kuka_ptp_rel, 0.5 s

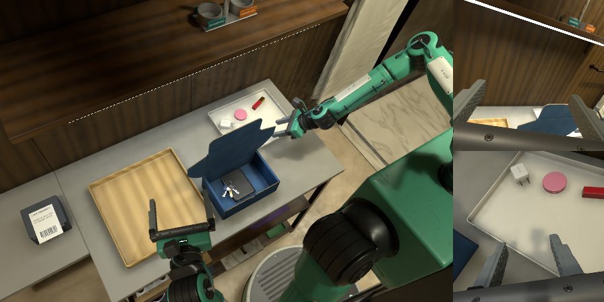R joints 81 30 -130 101 5 -31 -86, 589 -81 100, 53 43 -73, 63 -78 -1, 56. L joints -15 20 70 139 -81 76 -21, 348 465 497, 93 -36 -7, -35 -93 13, 110. Torso joints 831. Base. Camera 39 606 1286, 40 -33 -85, -52 -85 9

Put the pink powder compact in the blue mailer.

R: PTP_REL {A1 0.56, A2 -9.14, A3 -2.36, A4 -26.62, A5 -0.57, A6 28.84, A7 -3.00}
R: GRIP(76.7)
L: PTP_REL {A1 -0.03, A2 -0.04, A3 0.14, A4 0.06, A5 0.11, A6 0.04, A7 0.00}
